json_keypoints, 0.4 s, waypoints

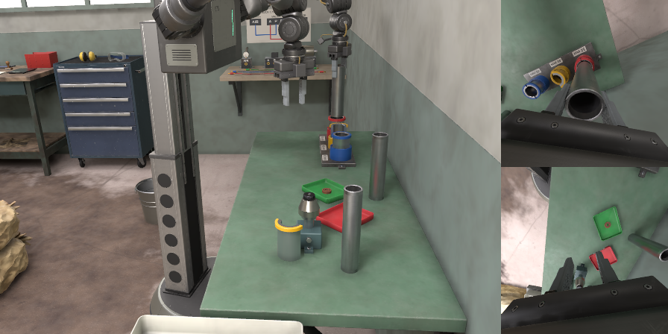R 451 -261 330, 0 0 -100, 76 65 0, 42. L 491 371 301, 0 0 -100, 41 91 0, 53. Base. Camera 775 -1584 646, -31 88 -36, 95 32 -4
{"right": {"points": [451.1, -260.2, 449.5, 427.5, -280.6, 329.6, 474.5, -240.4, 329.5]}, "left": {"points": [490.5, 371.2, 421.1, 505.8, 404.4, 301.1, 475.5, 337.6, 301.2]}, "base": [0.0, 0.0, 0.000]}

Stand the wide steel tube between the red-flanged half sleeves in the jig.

{"right": {"points": [450.4, -260.6, 449.7, 426.9, -280.9, 329.8, 473.9, -240.7, 329.7]}, "left": {"points": [488.7, 370.8, 379.2, 502.0, 399.4, 259.1, 475.8, 341.8, 259.2]}, "base": [-0.1, 0.0, 0.000]}
